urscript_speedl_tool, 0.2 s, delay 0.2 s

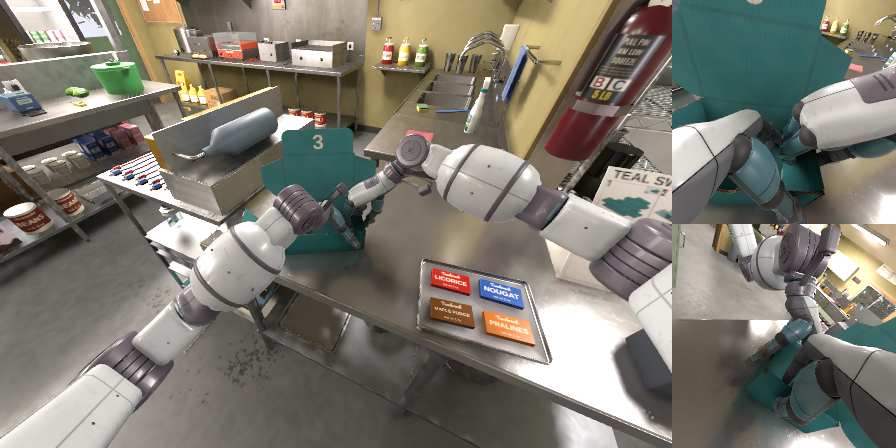R 73 486 547, -6 99 9, -99 -5 -12, 10, tips 21 40 153, 23 88 155, 9 54 92. L 31 506 532, 61 79 6, 33 -18 -93, 112, tips 21 9 153, 29 -123 155, 6 -124 155. Base. Head 0 42. Camera 550, 0 67 74, 100 0 0

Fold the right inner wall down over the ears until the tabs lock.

speedl(in_tool([0.000, 0.000, 0.000, 0.00, 0.00, 0.00]), a=5) # right
rq_move(255) # right
set_thumb([0.006, 0.049, -0.019]) # right
set_index([0.005, -0.066, -0.015]) # right
set_middle([0.000, 0.000, -0.017]) # right
speedl(in_tool([0.000, 0.000, 0.000, 0.00, 0.00, 0.00]), a=5) # left
rq_move(21) # left
set_thumb([0.003, -0.006, -0.004]) # left
set_index([0.006, 0.001, -0.003]) # left
set_middle([0.000, 0.000, 0.000]) # left
set_base([0.000, 0.000, 0.00])
set_head([0.00, 0.00])
